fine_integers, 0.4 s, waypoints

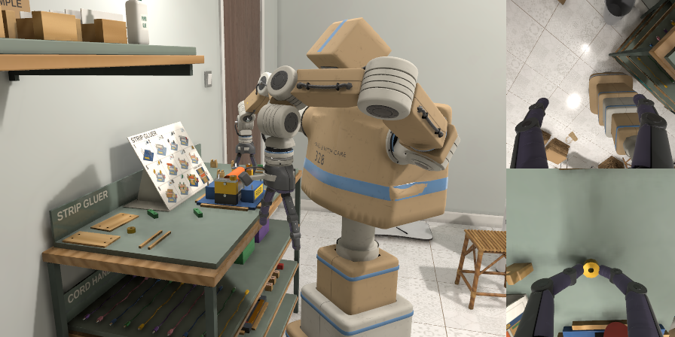R 31 -767 845, 0 0 -100, -69 73 0, 19, tips 0 -17 145, 0 18 146. L 391 219 995, 0 0 -100, 0 -100 0, 126, tips 0 75 146, 0 -74 147. Base. Camera 814 1007 1354, -41 -88 -24, -91 42 -1
3114,-76677,84478,11588,-29191,42,1865,0,-1734,14528,0,1791,14559,39112,21890,99501,-31409,-10,35,12610,0,7456,14602,0,-7402,14657,0,0,0

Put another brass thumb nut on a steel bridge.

5594,-73180,89648,17637,-26011,-52,403,0,318,13635,0,-1073,13210,39108,21942,99494,-31429,-9,49,12610,0,7456,14602,0,-7402,14656,-16,-12,-1
